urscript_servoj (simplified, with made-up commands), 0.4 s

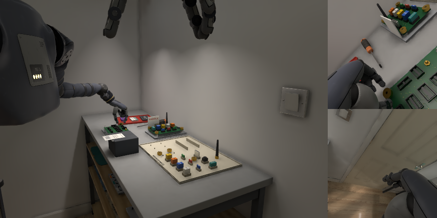R joints 118 73 -77 131 91 -95 58, 400 -269 454, 0 0 -100, 100 0 0, 96, tips 15 -12 123, 21 106 124, 4 106 125, -13 107 122, -28 104 102. L joints -39 47 57 68 83 -59 -49, 213 746 53, -1 -1 -100, -97 -24 1, 15, tips 15 -26 124, 15 -68 126, 7 -43 74, -9 -40 65, -22 -39 59. Torso joints 819. Base. Camera 390 -574 414, 6 97 -21, 100 -6 0
right: servoj([2.0661, 1.2795, -1.3452, 2.2929, 1.5932, -1.6609, 1.0100])
right: rq_move(0)
right: set_thumb([0.015, -0.012, 0.123])
right: set_index([0.021, 0.106, 0.124])
right: set_middle([0.004, 0.106, 0.125])
right: set_ring([-0.013, 0.107, 0.122])
right: set_little([-0.028, 0.104, 0.102])
left: servoj([-0.6757, 0.8130, 0.9962, 1.1804, 1.4530, -1.0333, -0.8502])
left: rq_move(215)
left: set_thumb([0.015, -0.026, 0.124])
left: set_index([0.015, -0.068, 0.126])
left: set_middle([0.007, -0.043, 0.074])
left: set_ring([-0.009, -0.040, 0.065])
left: set_little([-0.022, -0.039, 0.059])
set_torso([0.819])
set_base([0.000, 0.000, 0.0000])

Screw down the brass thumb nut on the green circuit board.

right: servoj([2.0657, 1.2810, -1.3453, 2.2957, 1.5925, -1.6598, 1.0113])
left: servoj([-0.5607, 0.6254, 1.0133, 1.4934, 0.6921, -1.0233, 0.1790])
left: rq_move(214)
left: set_middle([0.006, -0.043, 0.074])
left: set_ring([-0.009, -0.040, 0.066])
left: set_little([-0.021, -0.039, 0.059])
set_base([0.000, 0.000, 0.0001])
